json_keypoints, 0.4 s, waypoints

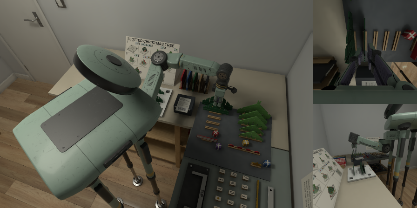R 661 -190 118, 0 0 -100, -91 -40 0, 14. Base. Camera -105 -533 1097, 41 49 -77, 70 -71 -9
{"arm": {"points": [660.8, -190.0, 237.6, 676.1, -183.3, 117.6, 645.0, -197.0, 117.7]}, "base": [0.0, 0.0, 0.000]}

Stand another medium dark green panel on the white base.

{"arm": {"points": [660.6, -189.6, 229.4, 676.0, -182.9, 109.3, 644.9, -196.6, 109.4]}, "base": [0.3, 0.6, 0.000]}
